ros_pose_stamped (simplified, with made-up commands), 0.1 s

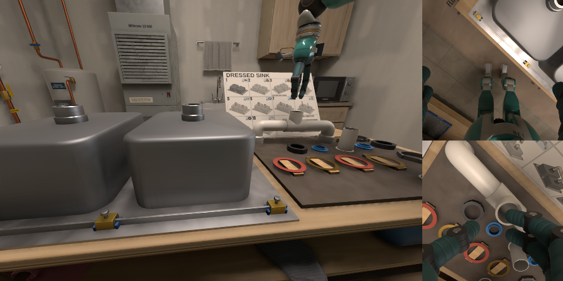R 314 -609 180, 0 1 -100, 7 -100 -1, 27, tips 0 -22 145, 12 21 147, -12 21 146. L 468 72 349, 0 0 -100, 0 -100 0, 126, tips 0 75 145, 12 -74 147, -12 -74 147. Base. Head -46 20. Camera 172 -67 196, 65 -67 -34, -72 -70 0
right_pose: {position: {x: 0.3142, y: -0.6091, z: 0.1805}, orientation: {x: -0.999, y: -0.034, z: 0.002, w: 0.006}}
right_gripper: {position: 0.0268}
right_thumb: {thumb_x: 0.0000, thumb_y: -0.0225, thumb_z: 0.1452}
right_index: {index_x: 0.0115, index_y: 0.0215, index_z: 0.1465}
right_middle: {middle_x: -0.0115, middle_y: 0.0214, middle_z: 0.1462}
left_pose: {position: {x: 0.4683, y: 0.0716, z: 0.3486}, orientation: {x: 1.000, y: 0.001, z: -0.001, w: 0.002}}
left_gripper: {position: 0.1261}
left_thumb: {thumb_x: 0.0000, thumb_y: 0.0751, thumb_z: 0.1454}
left_index: {index_x: 0.0115, index_y: -0.0740, index_z: 0.1466}
left_middle: {middle_x: -0.0115, middle_y: -0.0740, middle_z: 0.1466}
base: {forward: 0.0000, left: 0.0000, turn_left: 0.000}
head: {pan: -0.800, tilt: 0.349}

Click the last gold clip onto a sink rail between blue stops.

right_pose: {position: {x: 0.2705, y: -0.6544, z: 0.1708}, orientation: {x: -1.000, y: 0.025, z: 0.002, w: 0.002}}
right_gripper: {position: 0.0273}
right_thumb: {thumb_x: 0.0000, thumb_y: -0.0227, thumb_z: 0.1453}
right_index: {index_x: 0.0115, index_y: 0.0212, index_z: 0.1461}
right_middle: {middle_x: -0.0115, middle_y: 0.0212, middle_z: 0.1458}
left_pose: {position: {x: 0.4683, y: 0.0715, z: 0.3491}, orientation: {x: 1.000, y: 0.001, z: 0.000, w: 0.002}}
